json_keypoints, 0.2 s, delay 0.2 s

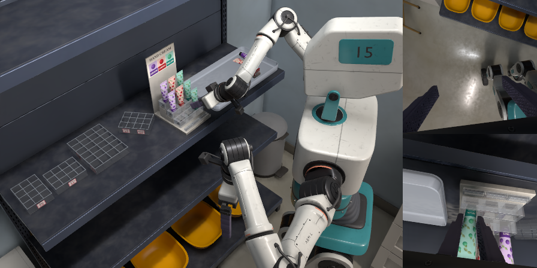R 553 -140 1064, 68 -30 -67, 40 92 0, 26. L 269 331 1106, 0 0 -100, 0 -100 0, 128. Base. Camera 94 974 2079, 27 -66 -70, -94 -33 -4
{"right": {"points": [471.2, -104.7, 1144.4, 544.1, -161.6, 1064.5, 562.5, -119.3, 1064.5]}, "left": {"points": [269.4, 330.9, 1225.8, 269.6, 256.8, 1105.8, 269.3, 404.8, 1105.7]}, "base": [0.0, 0.0, 0.000]}

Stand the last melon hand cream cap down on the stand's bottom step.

{"right": {"points": [466.8, -102.8, 1138.6, 539.5, -167.9, 1062.3, 564.0, -111.8, 1062.3]}, "left": {"points": [269.4, 330.8, 1225.8, 269.6, 256.7, 1105.9, 269.3, 404.7, 1105.8]}}
